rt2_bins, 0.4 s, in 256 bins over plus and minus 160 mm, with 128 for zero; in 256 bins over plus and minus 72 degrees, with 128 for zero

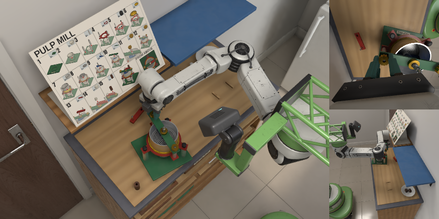R 805 182 205, 0 -1 -100, -98 -17 0, 27. Base. Camera 259 621 1359, 39 -36 -85, -67 -74 0

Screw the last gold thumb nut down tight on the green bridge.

0 128 127 128 128 128 63 255 128 128 128
